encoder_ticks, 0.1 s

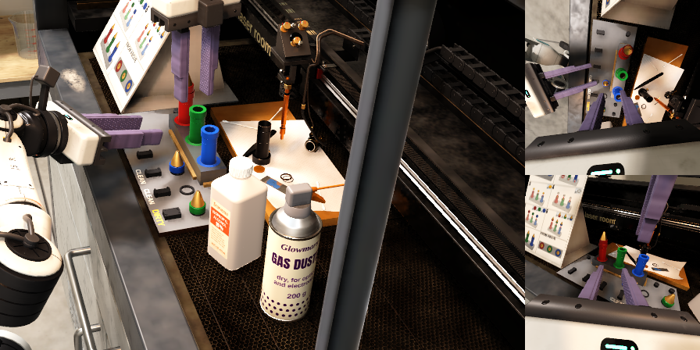R joints 64 -2 -101 110 -7 -69 -97, 392 246 78, 66 68 -32, 72 -70 0, 42. L joints 119 46 -110 97 -70 90 -3, 470 247 160, 0 0 -100, 77 64 0, 37. Torso joints 284. Base. Camera 559 -793 726, 2 82 -57, 100 3 8
2780,2027,901,3294,1965,1262,943,42,3405,2575,797,3150,1249,3070,2014,37,284,0,0,2048

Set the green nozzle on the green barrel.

2781,2027,902,3295,1966,1262,942,42,3414,2537,774,3138,1269,3044,2269,37,283,0,0,2048
